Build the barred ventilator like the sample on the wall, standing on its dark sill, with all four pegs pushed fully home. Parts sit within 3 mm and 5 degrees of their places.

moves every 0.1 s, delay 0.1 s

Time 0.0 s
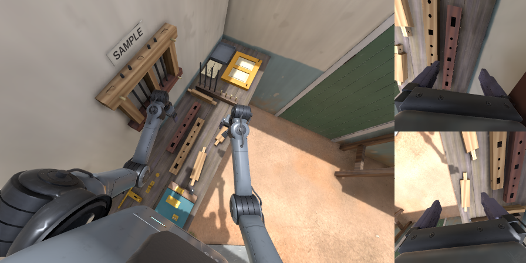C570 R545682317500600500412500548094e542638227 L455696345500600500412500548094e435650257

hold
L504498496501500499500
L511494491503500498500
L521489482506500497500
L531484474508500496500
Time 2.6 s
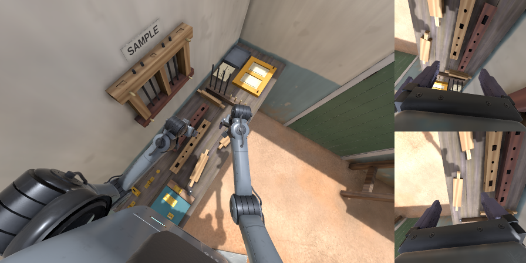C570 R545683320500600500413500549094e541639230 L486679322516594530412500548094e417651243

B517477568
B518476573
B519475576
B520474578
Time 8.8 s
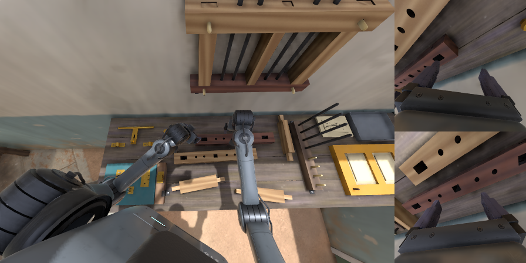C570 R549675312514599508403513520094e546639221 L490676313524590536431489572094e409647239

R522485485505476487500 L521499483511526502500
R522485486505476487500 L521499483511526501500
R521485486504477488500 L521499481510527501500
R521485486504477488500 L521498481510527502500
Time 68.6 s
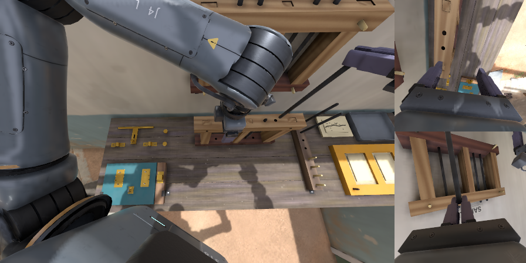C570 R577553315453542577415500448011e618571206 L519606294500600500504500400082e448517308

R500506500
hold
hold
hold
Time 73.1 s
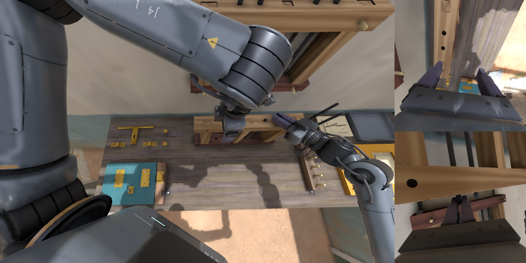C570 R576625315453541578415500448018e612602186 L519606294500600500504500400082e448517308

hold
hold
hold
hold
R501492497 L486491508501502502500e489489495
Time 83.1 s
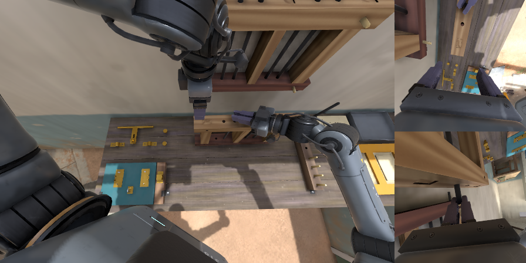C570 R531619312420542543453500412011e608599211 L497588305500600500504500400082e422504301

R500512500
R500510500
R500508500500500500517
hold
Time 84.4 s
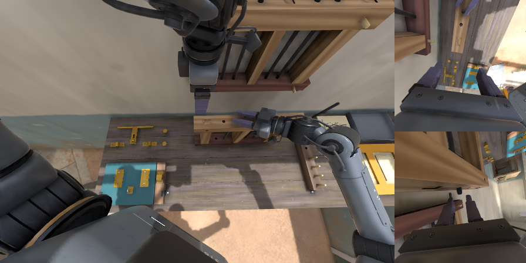C570 R535619311421543544451499413028e609599208 L498574305498600500502500400082e423496292

R554488506498511500500
R559490507498512501500 L500500500500500500500
R558490506498512501504
R558492506498513500500
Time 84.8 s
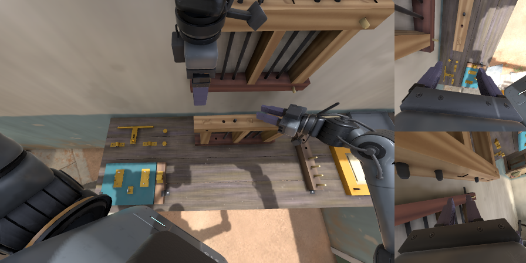C570 R558613313428543554439497421028e614593201 L497568305500600500504500400082e422495289

R559494504498514500507
R559496500499516500500
R559500497499519500500
R559504495500522499503 L500500500
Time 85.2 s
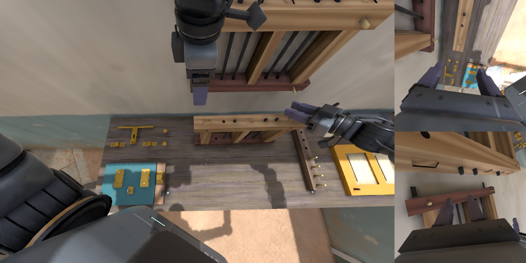C570 R584610315441545567423495436035e616590194 L497568305500600500504500400082e422495289

R560507495500522499500e503496470
R559510499501520499500
R559511505501518499500
R558513510501516499500
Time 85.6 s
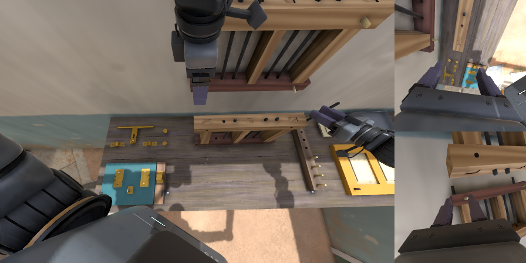C570 R611612314466545582407496464038e618588183 L497568305500600500504500400082e422495289

R557514514502514498500
R557515515502514498500
R555514514502513499500
R544511510501511499500
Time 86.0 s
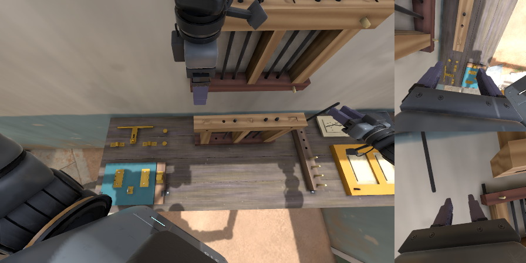C570 R636618319486543589401498485038e617590187 L497568305500600500504500400082e422495289

R530507507501508499500
R514504504
R504502502
hold
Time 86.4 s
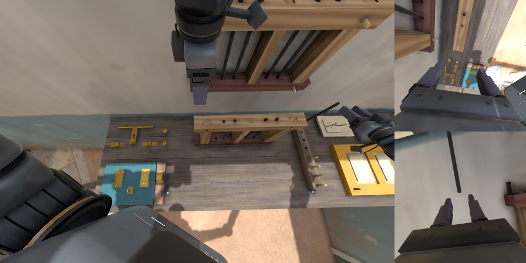C570 R651622322497542591400499497038e616592193 L497568305500600500504500400082e422495289

hold
hold
hold
R499504510
R499508520499500499500
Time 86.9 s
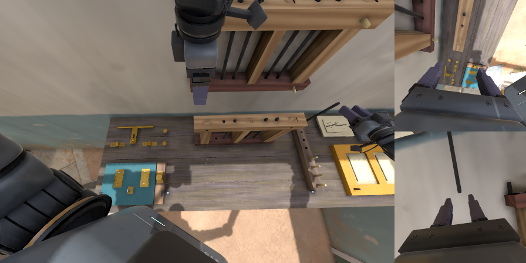C570 R651622322497542591400499497038e616592193 L497568305500600500504500400082e422495289

R498510526
R499512525500501500462
R500510519500501500500
R500506513
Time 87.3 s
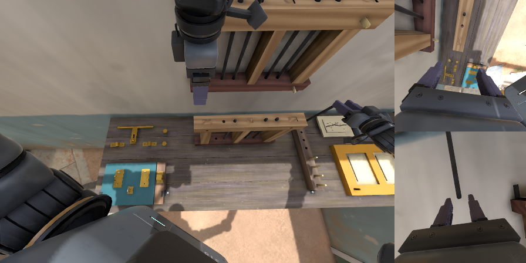C570 R650626332497543590400500497038e613593204 L497568305500600500504500400082e422495289

R500502506
hold
hold
hold
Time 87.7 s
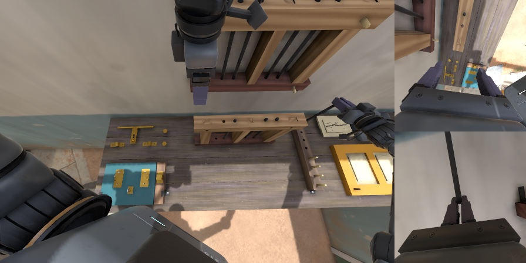C570 R650628336498543590400500498011e612592209 L497568305500600500504500400082e422495289

hold
R500494500
R500485500
R501473501
R501466500
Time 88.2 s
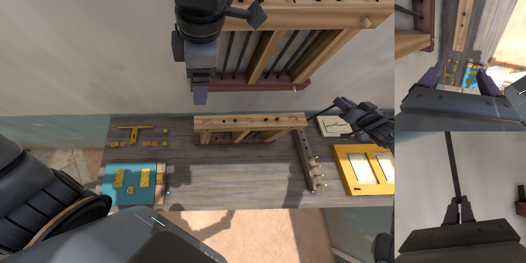C570 R655626335498543590400500498011e617592208 L502568305500600500504500400082e427495288

R497464496500499500500
R490464491501498500500e509487486
R481464483501497500500
R472464475501495500500
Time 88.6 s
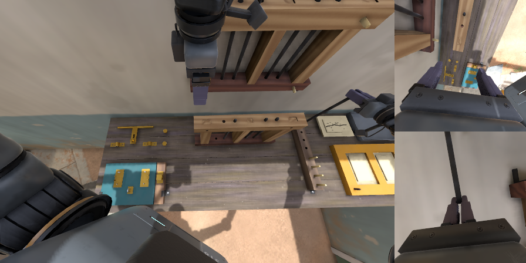C570 R648610334497543590400500496011e615586205 L497568305500600500504500400082e422495289

R467465469500494500500
R465465467500493500500
R463464467501493500500
R462464467501493500500
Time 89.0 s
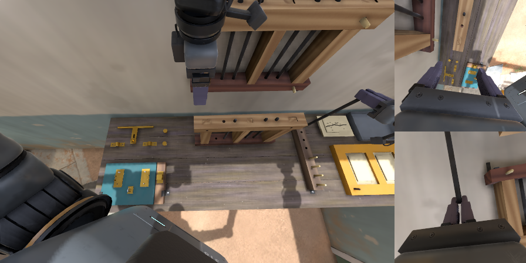C570 R634595321490543590401499489011e619583190 L497568305500600500504500400082e422495289

R462464468501492500500
R461464471501492500500
R457466476500490500500e501485483
R452467482500488500500
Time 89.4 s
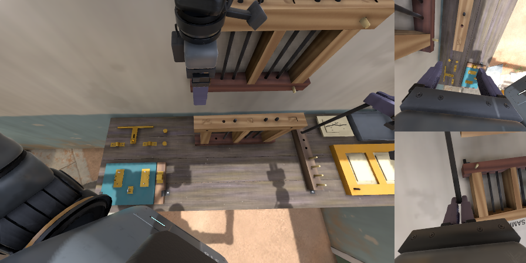C570 R617579307480542588402500478011e620578177 L497568305500600500504500400082e422495289

R449467488501486500500
R446468493501485500500
R444470495501484500500
R444471497501484500500
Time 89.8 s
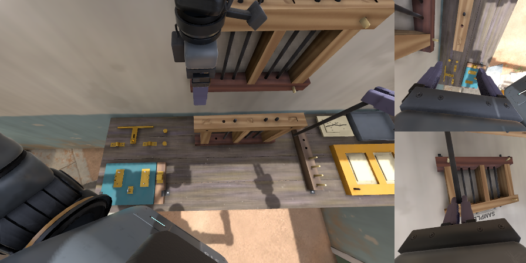C570 R595565300463543583408500460011e621573179 L497568305500600500504500400082e422495289

R443475500500484500500
R442479504500484500500
R441485508501484500500
R441489511501485500500
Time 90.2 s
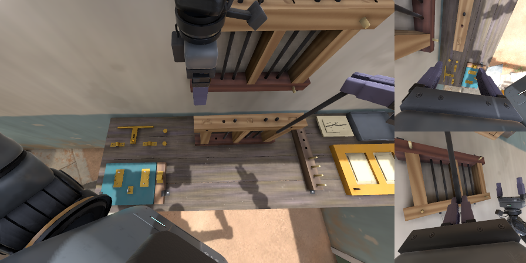C570 R570555300445543572421500439011e620571193 L497568305500600500504500400082e422495289

R441493513500486501500
R441494515500486501500
R441495515501485500500e484491544
R444496514501486500500
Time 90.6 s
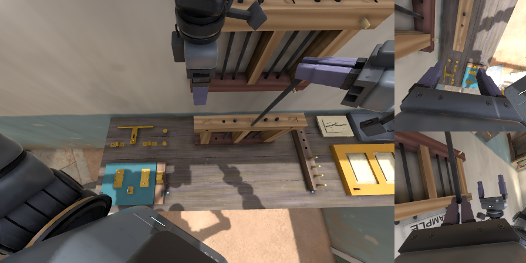C570 R543551305430542557436500423011e615569213 L497568305500600500504500400082e422495289

R453499511500489500500
R464501509500492500500
R479505505500495500500
R491508502500497500500
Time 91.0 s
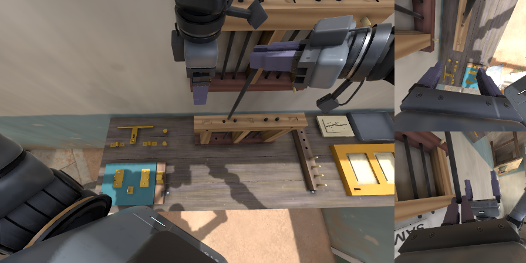C570 R522550311421542544451500413011e607566229 L497567305500600500504500400082e422494288

R498508501
R500506500
R501503500
hold
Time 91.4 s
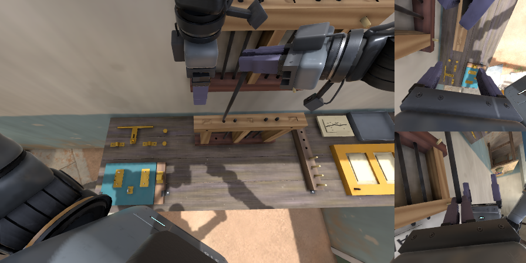C570 R520554311420542542454500411011e606568230 L497567305500600500504500400082e422494289

hold
hold
R500504500499500499500 Le499496503
R500509500
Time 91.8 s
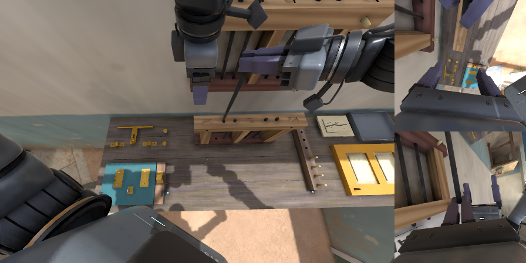C570 R520554311420542542453500411011e606568230 L497567305500600500504500400082e422495289

R500512501499500499500
R500512500
R500508500
R500506500
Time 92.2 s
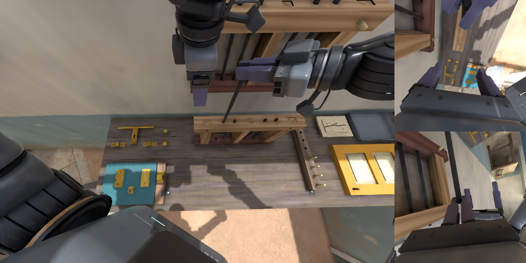C570 R520561311420544542453499411011e607571229 L497569305500600500504500400082e422495289

hold
hold
R501499500
hold
R500500500
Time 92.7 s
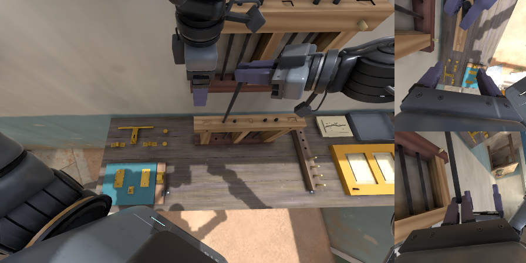C570 R520562311420544541454499411011e607572229 L497569305500600500504500400082e422495289

R500505500
R500513500
R500526500
R500537500
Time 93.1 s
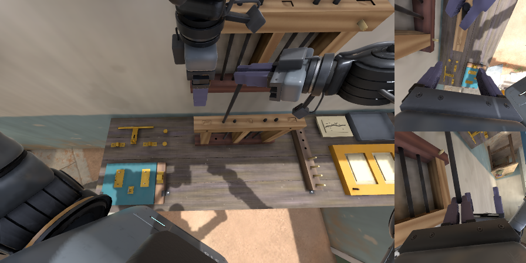C570 R520565311420544542453499411011e607574228 L497569305500600500504500400082e422495289

R500543500
R501545500
R500545499
R500546499
